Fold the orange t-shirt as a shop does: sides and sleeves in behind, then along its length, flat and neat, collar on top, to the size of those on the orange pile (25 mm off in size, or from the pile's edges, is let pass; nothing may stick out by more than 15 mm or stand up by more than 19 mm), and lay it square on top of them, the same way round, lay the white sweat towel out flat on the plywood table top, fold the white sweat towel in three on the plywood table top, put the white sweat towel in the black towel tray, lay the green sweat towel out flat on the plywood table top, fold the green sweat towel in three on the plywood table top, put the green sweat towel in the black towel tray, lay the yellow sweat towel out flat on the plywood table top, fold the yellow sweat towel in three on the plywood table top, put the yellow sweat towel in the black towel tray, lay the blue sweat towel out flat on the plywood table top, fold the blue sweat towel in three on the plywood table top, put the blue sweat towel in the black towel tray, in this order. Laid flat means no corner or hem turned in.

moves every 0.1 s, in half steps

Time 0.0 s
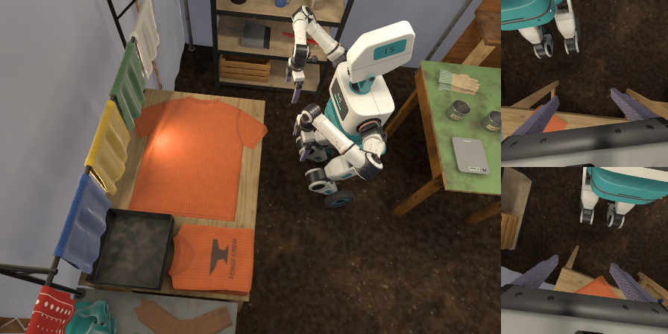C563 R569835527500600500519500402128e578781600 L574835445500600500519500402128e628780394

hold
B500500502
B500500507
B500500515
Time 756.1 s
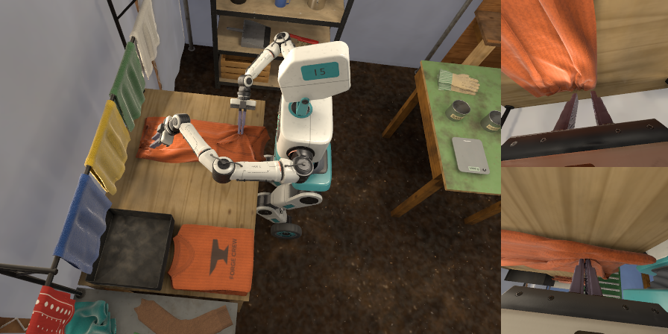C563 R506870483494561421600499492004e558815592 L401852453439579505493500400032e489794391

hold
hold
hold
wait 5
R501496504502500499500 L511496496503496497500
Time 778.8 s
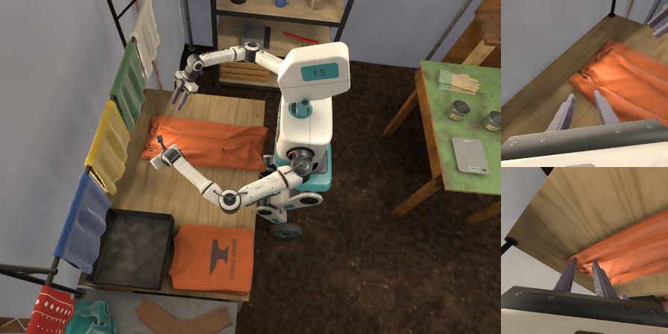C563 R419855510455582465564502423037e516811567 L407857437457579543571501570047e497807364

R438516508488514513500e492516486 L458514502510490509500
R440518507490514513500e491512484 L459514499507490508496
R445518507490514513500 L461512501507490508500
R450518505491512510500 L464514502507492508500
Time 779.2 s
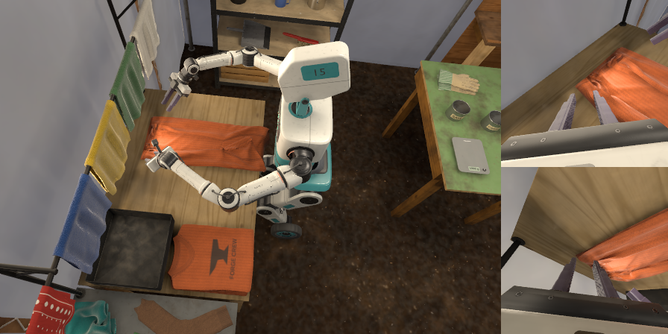C563 R406859512445575464556501417041e514814563 L399860438450574545566500575043e496810367

R453514506493512509500 L466512501505492507500
R458512504493510509500 L470510501504492505500
R475508503 L484506502503496503500
R492502501499504503500
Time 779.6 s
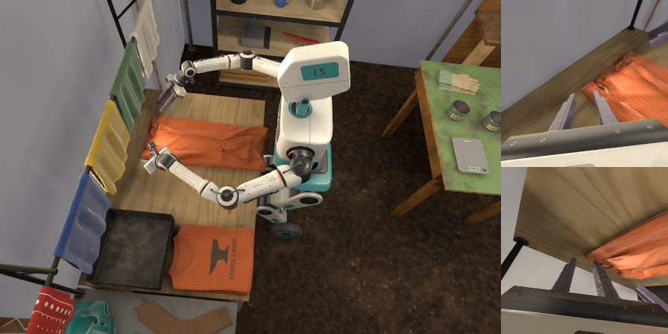C563 R399861513439571464551500414041e512817559 L394862438446571545564500577043e495813370

L500498500501500502500
R503500501500500500500
hold
R500500500
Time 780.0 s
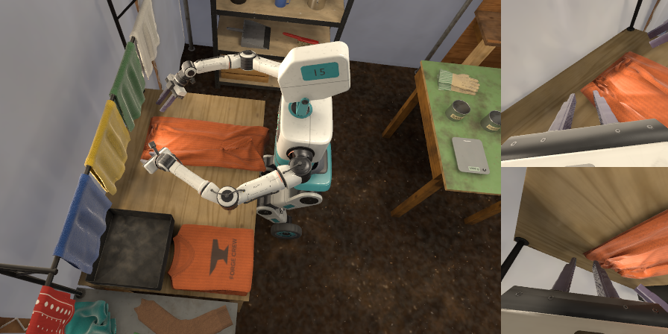C563 R400861513439571464551500414041e512817559 L394861438446571545563500577043e495813369

R497500499 L498500501
R491502495497500499500 L493502505502500499500
R485504491 L489502509
R480506489497500499500 L484506513503500497500
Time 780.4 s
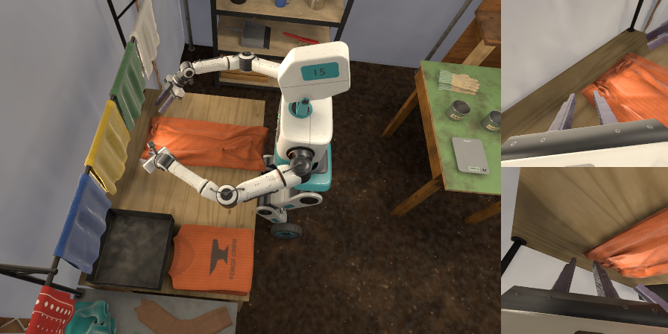C563 R397862511440571463551499414041e511817557 L392862439446571546564499577043e495813371

R476508488497500497500 L482508514503500497500
R477512486495500498500 L480510515503500497500
R477512486495500498500 L481514512503500497497
R478516487495500498500 L482516514506498498500
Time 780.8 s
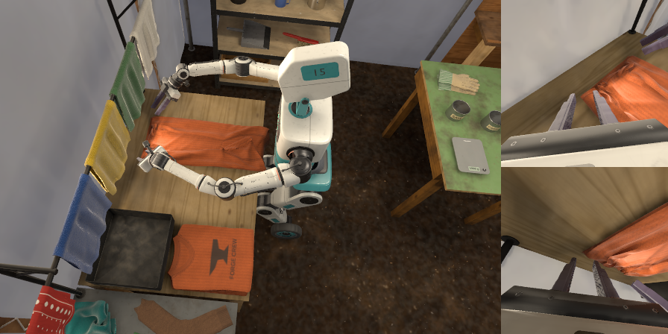C563 R392864508441571460551494414041e507817549 L388864442448571548563495577043e492814380

R478516489495500498500 L484518513506498498500
R482520492497502497500 L487518510
R486520493497502499500 L488520507501500497500
R489522494 L490522506
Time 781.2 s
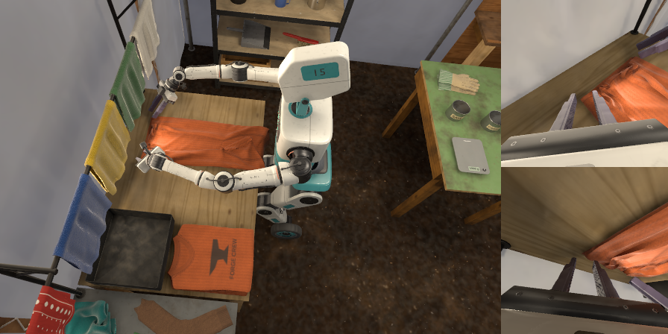C563 R389868506442570458551491414041e503817539 L385869444449571549563491577040e491815388

R492524497 L492522507
R494520496 L495522504
R497518497 L497520503
R497512499
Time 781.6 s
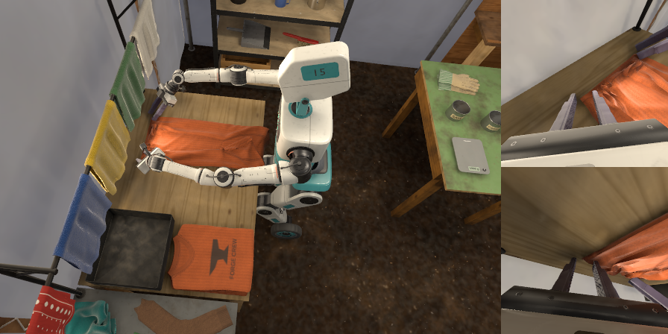C563 R388873506442570459551491414041e502817533 L384873445449571549563491577040e491816394

hold
hold
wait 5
L500502500
R500502500 L500504500
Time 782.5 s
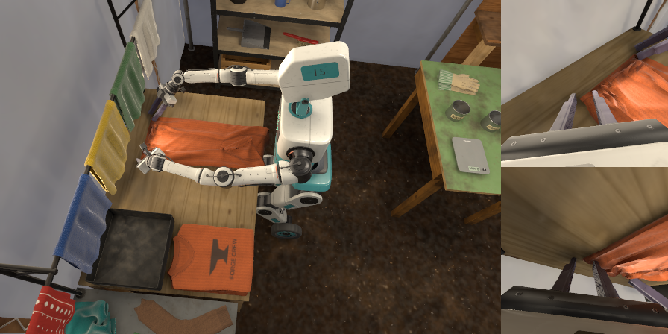C563 R388873506442570459551491414041e501817533 L384873445449571549563492577040e491817394

R501504497 L501504502
R503506497 L503506501
L503506501
R499502498
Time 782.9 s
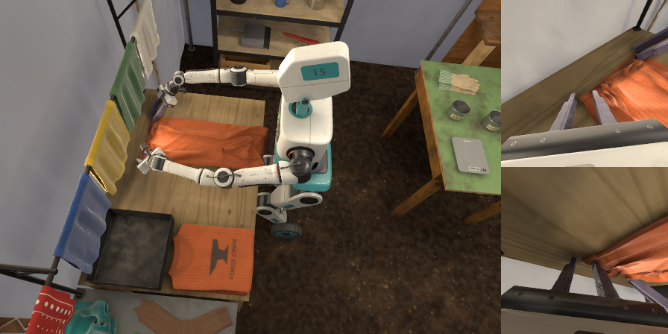C563 R388874505442570459550491414041e502818534 L384873446449571549563491577040e491817393

L500506500
hold
R499502498 L499506503
hold
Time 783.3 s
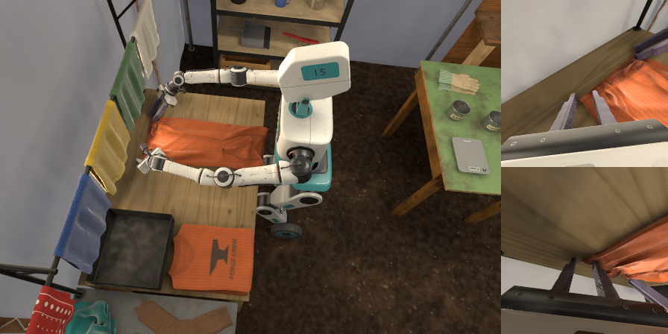C563 R388874505442570459550491414041e502817533 L384874446449570549563491577040e491817394

R499502498499500498494 L501506502500500500495
R501502497 L501506502
R502502495500500500489 L501506504500500500490
R503502497 L505506507
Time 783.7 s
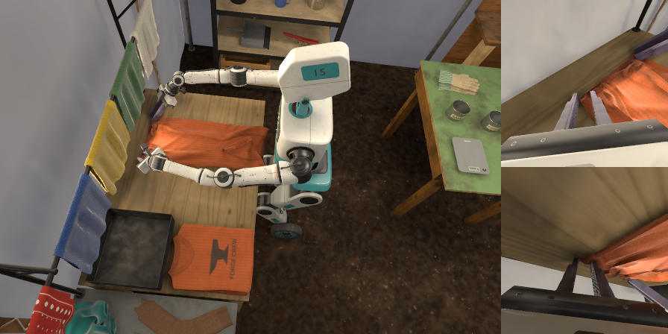C563 R388874504442570459550491414030e502818533 L384874446449570550563491577030e491817394

R501502497500500500495 L504506505499500498495
R501502493 L504506505
R501502493500498500494 L504508505497500499495
R502504495 L504508505
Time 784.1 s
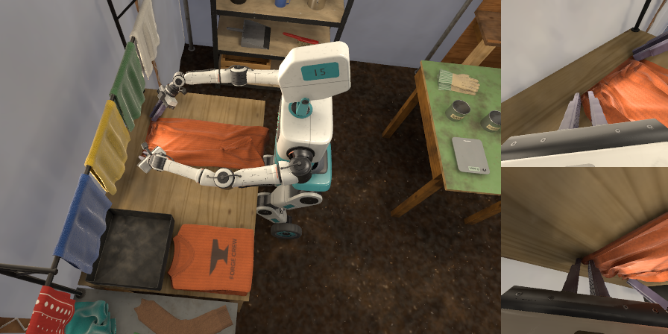C563 R389874503442570459551491414019e502819534 L385873447449570549563491577020e491818393

R502504495500500500495 L506508504500500500495
R502504495
R502504495499500498496 L503508503499500498495
R502506495 L505508507
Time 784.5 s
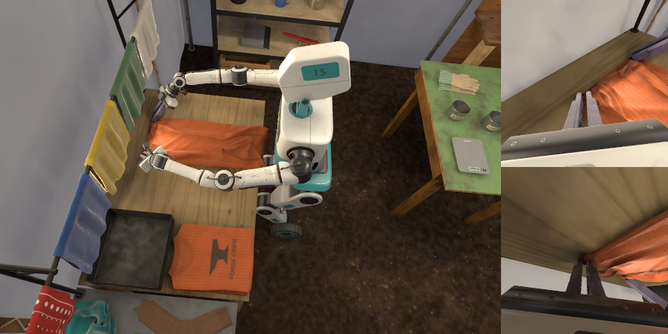C563 R389874502442570458551491414010e503819535 L386873448448570550563491577010e491818391

R500506496500500500497 L505510507497502499497
R502506495 L505508507
R502506495502500499495 L504510505
R502506495 L504510505499500498500
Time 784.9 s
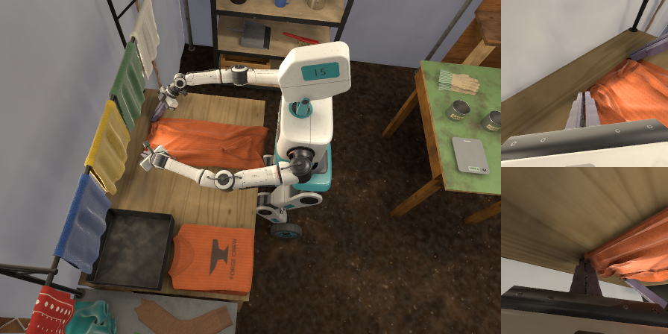C563 R390874501442570459551491414003e503820537 L386873449449570550563492577005e491818391

R502508495 L506510504
R501508497499500498500 L503510503
hold
hold
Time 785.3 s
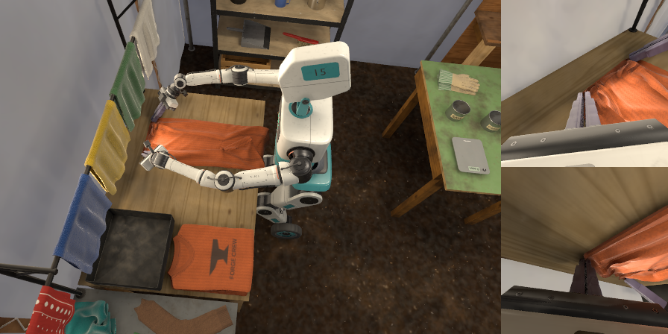C563 R390874501442570458551491414002e503820537 L387873450448570550563491577005e491818390

hold
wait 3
R504500500503496497500 L506502500497504497500
R512492502507494495500 L512496497492506497500
R514484503509492496500 L515486494490508496500
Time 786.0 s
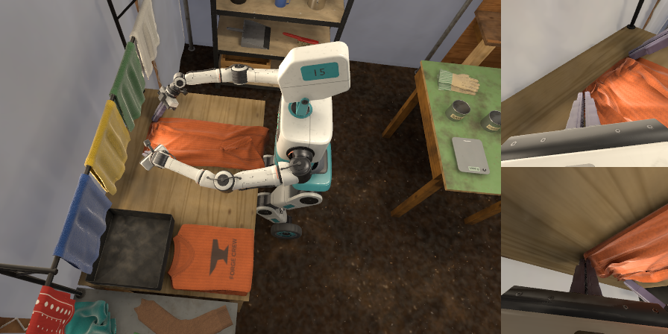C563 R391873501445572459553493415002e503819537 L388873449451572548565493576004e491817389

R517476504509490496500 L517476493490510496495
R519472505510490494500 L517472493490512496500
R519472505510490494500 L519472494490512496500
R519472505511488496500 L519474493490510496500
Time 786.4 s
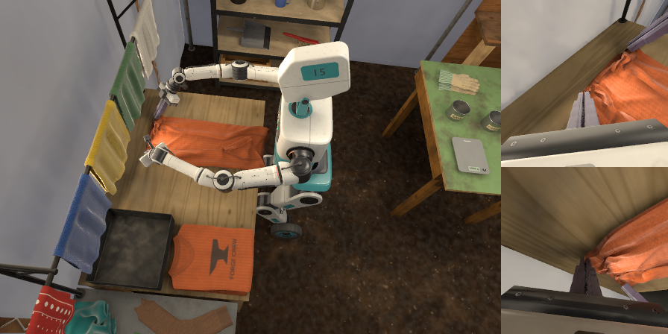C563 R395867502451578461559497419002e503816540 L392867448457578546571497570003e491813388

R519476505511488496500 L517476493490510496500
R516478502509490494500 L515480494490510497500
R512484504507494495500 L511482496492508497500
R507490501 L507490495
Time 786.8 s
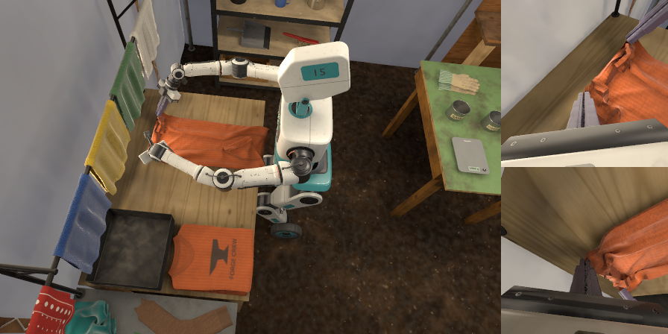C563 R399863503455581463564500423002e503812541 L395863447462581544575499566003e490809388

hold
hold
hold
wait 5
R513492499504494500500 L511492500496504501500
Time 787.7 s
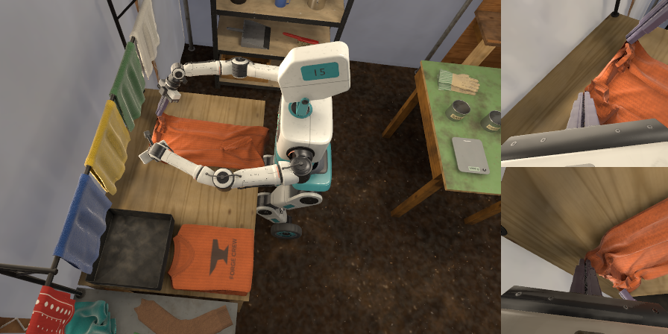C563 R399863503455581463564500423002e503812541 L395863446462581544575499566003e490808388

R523486499507490501500 L521486498493508503500
R529480501509490501500 L528480495491510504500
R530482501509490501500 L531480496492510501500
R533478497509488501500 L533478495492512501500
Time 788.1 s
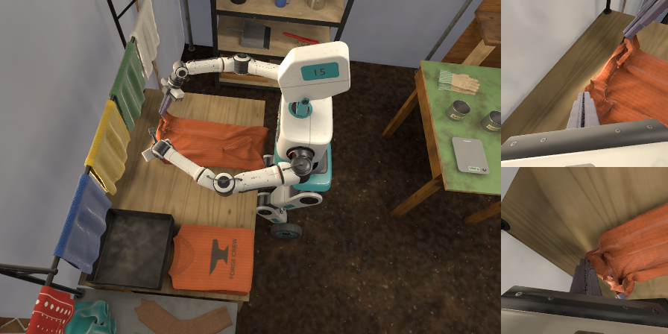C563 R404859502457583465569505428002e505811548 L401859446463583542579504561003e491807381

R534476499511486500500 L533476497490514502500
R536474498511486500500 L535474495488514503500
R538474498511486500500 L536474494487514501500
R539472499513486499500e512480523 L537472496488514503500
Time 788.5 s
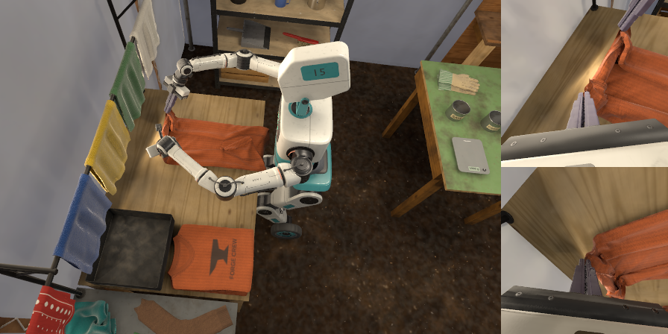C563 R412854502460585467576511436002e507809553 L408853445465586538584510553003e492803375

R537472500513484501500e512476523 L537472496487516505500
R538470498511482506500 L537470496489518509500
R538470498510480513500 L537470496493520514500
R538468498509478516500 L538470498493522516500
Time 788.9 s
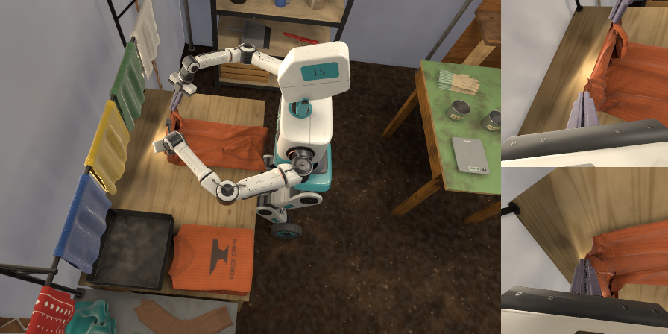C563 R420847502459586470582521447002e511806560 L416847444464586536589520540003e495800369

R538468498509478516500 L535468497492522518500
R536468498509478518500 L533468497492522518500
R534468499509478518500 L535470497492522518500
R534468499511478517500 L535468497493522520500
